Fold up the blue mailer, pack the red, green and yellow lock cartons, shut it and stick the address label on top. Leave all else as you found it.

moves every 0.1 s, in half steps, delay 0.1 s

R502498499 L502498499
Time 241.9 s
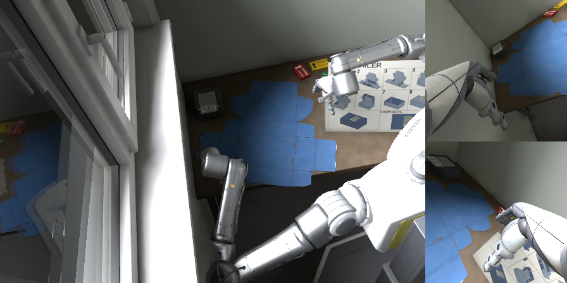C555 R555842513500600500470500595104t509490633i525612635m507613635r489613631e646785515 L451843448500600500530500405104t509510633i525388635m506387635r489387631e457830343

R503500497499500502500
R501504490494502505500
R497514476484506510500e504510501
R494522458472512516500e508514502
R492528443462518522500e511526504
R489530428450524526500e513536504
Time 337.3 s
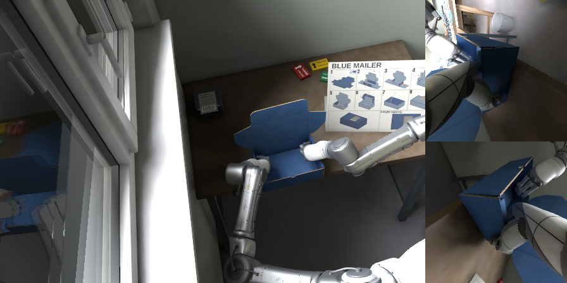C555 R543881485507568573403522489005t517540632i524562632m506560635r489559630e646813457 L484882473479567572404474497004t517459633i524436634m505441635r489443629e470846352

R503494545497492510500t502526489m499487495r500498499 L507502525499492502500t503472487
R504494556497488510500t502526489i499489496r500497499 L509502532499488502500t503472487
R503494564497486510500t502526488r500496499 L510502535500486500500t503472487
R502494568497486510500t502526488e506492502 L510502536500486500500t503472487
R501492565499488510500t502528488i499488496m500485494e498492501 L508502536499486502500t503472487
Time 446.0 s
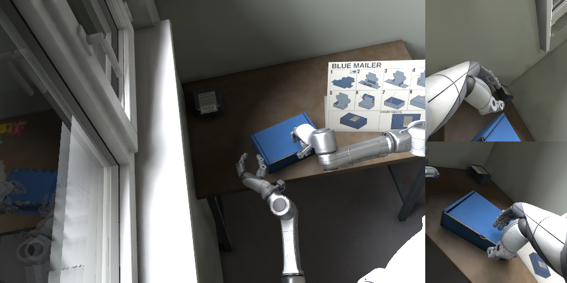C555 R530859477497600506460493591048t513519634i525582636m506584635r489583631e630826453 L481846464503510599599510496031t515473635i525426635m506425636r488425631e509870331

R511450539493472496500t501503500i500495500m500495500r500495500 L457410550494488527500e461456574
R509460545495470496500t500503500i500496500m500496500r500496500 L455410551489490524500e454446574
R512470541495470496500m500499500 L452412552482494524500e449438572
R515476534497472497500t500499500r500499500 L456414554478496523500e447430571
R512484521499478498500t500501500i500498500 L470424549473500521500e448428566
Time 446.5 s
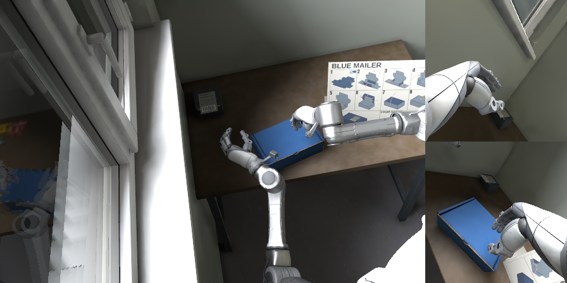C555 R533850487500600501439499579036t514525634i525577636m506577635r489577631e635817458 L469826477493519598595530500031t515473635i525425635m506425636r488425631e500859345

R510490509498484499500i500499500m500499500 L486434544467504519500e453428557
L504450535464508514500e462434547
R502498499500498500500 L521464525465510512500e469442539
R501498496 L536478518465512510500e477450533
L547488510466512508500e485458529
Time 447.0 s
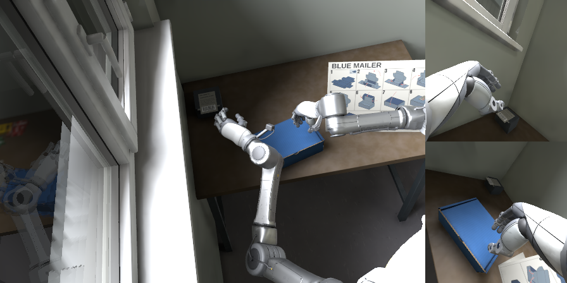C555 R534848490501600500432501573035t514525634i525576636m506576635r489577631e639813459 L469814487494546589589542484031t515473635i525425635m506425636r488425631e488842359

L546496506473512506500
L535498500482508505500
L517498499491504501500
hold
hold
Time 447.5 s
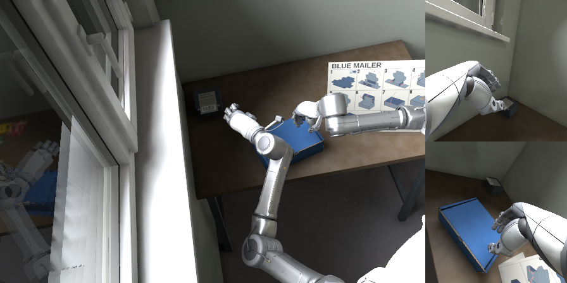C555 R534848490501600500432501573035t514525634i525576636m506576635r489577631e639813459 L478814488498561579586542470031t515473635i525425635m506425636r488425631e486836363

hold
L501498496
hold
L501498496
L499498496
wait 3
B502500498
B510501493
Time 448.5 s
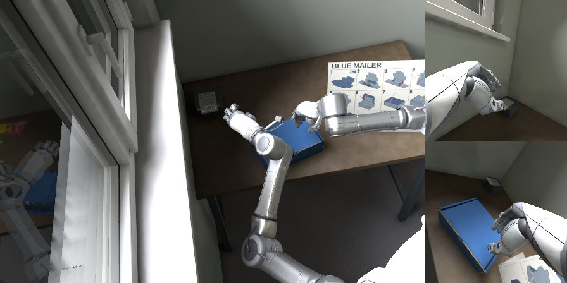C555 R534848489501600500432501573035t514525634i525576636m506576635r489577631e639813459 L478814488498561579586542470031t515473635i525425635m506425636r488425631e486836363

L501498498 B520502486
B530503479
B538504473
B543504470
B545504468
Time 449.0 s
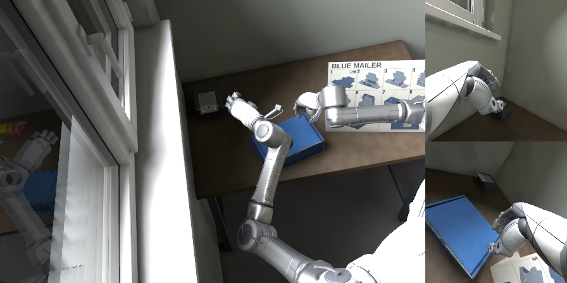C555 R538849505501600500437501578035t514525634i525576636m506576635r489577631e640813469 L481814508504561579584541464031t515473635i525425635m506425636r488425631e480836386

B545504468
B542504470
B535503475
B527502480
B517502487
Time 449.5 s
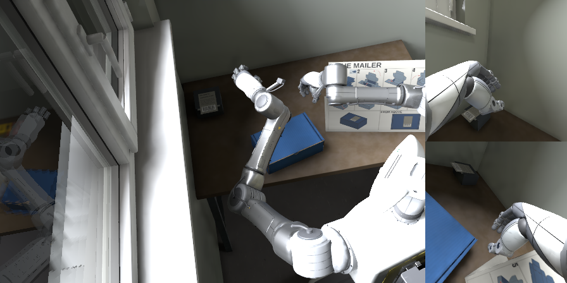C555 R545849527501600500445501584035t514525634i525576636m506576635r489577631e643813479 L489814535512561578580541456031t515473635i525425635m506425636r488425631e476836410

hold
hold
hold
hold
hold
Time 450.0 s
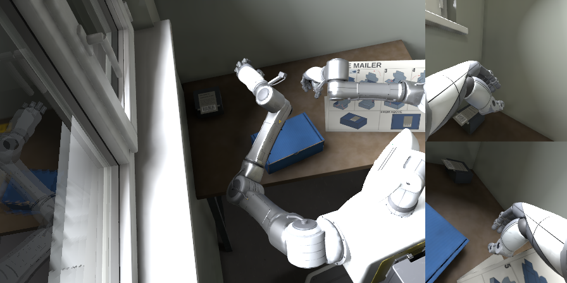C555 R547848530501600500447500585035t514525634i525576636m506576635r489577631e644813481 L491813539513561578579542455031t515473635i525425635m506425636r488425631e475836416

hold
hold
hold
hold
hold
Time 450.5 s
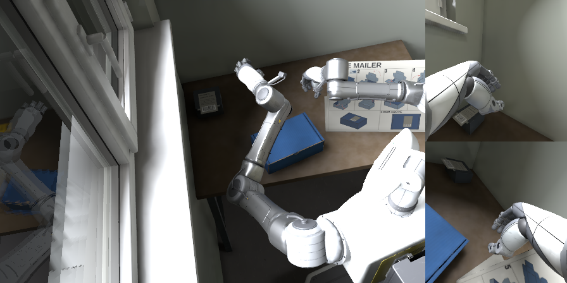C555 R547848531501600500447501585035t514525634i525576636m506576635r489577631e644813481 L491814540513561578579542454031t515473635i525425635m506425636r488425631e475836416

R500494500500498500500 L499498502500502500500
R501474502498486499500 L494492519497514503500
R503452505496472499500 L487488536493528508500
R505444504496464501500 L479484542495536511500
R510446501498464501500 L474484542495536509500
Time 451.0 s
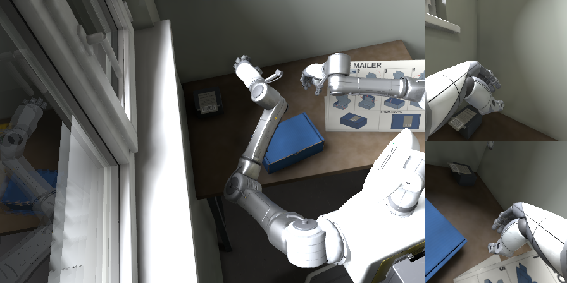C555 R547844532501600498439502579035t514525634i525576636m506576635r489577631e645809483 L490813545519563575572542446031t515473635i525425635m506425636r488425631e472832417

R515454498498464501500 L470486543497536510500
R516460495498464501500 L464488541500536513500
R518468489498464501500 L453494538504536514500
R517476486498464501500 L443500535506534514500
R517482484499464502500 L432512525509530517500
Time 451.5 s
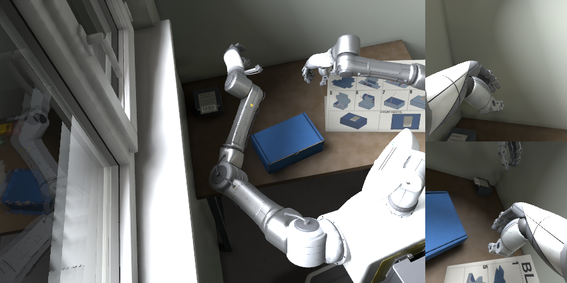C555 R551833531501600497416503554035t514525634i525576636m506576635r489577631e650801484 L483812556535568565546548425031t515473635i525425635m506425636r488425631e462815420

R517490480499464502500 L423526514515526519500
R518496476499464502500 L416542495518516522500
R516504474499464502500 L414554480522508524500
R513510473499464502500 L427572465522502524500
R511516470500464500500 L441578455520496523500
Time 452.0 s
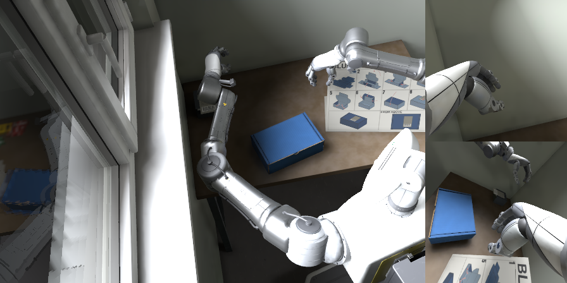C555 R555831526500600497402501520035t514525634i525576636m506576635r489577631e656799482 L461823559534565568518566427031t515473635i525425635m506425636r488425631e454805417

R512524468500464500500 L455586449517492520500
R511530466499464502500 L463586445517488520500
R509538463501466502500 L470588443517486520500
R505542462502466501500 L473590439517484520500
R504548459502464501500e492520498 L477588439516484517500
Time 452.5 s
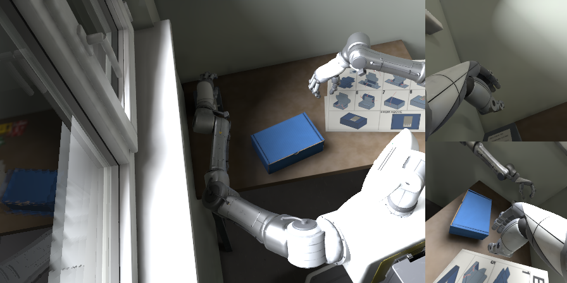C555 R558840517500600499401500487035t514525634i525576636m506576635r489577631e657804481 L448845546515559580510579440031t515473635i525425635m506425636r488425631e459836403

R502552459502464501500 L480590437514482517500
R500544466502472501500 L486590437514480517500
R499530477500482500500 L490588438514480517500
R500514487 L492570451511484512500
R502504494500498500500 L495546467506490508500
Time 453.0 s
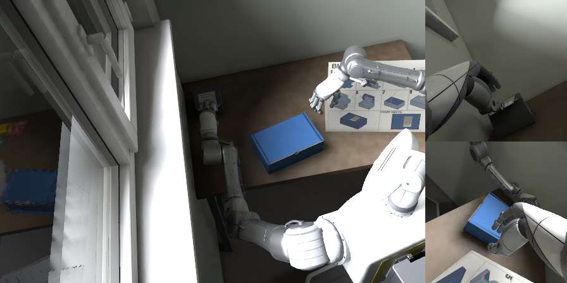C555 R558851509500600500407500463035t514525634i525576636m506576635r489577631e657808480 L442868530493549587506587451031t515473635i525425635m506425636r488425631e475857392

L499520483
hold
hold
L502498499
hold
L502496501
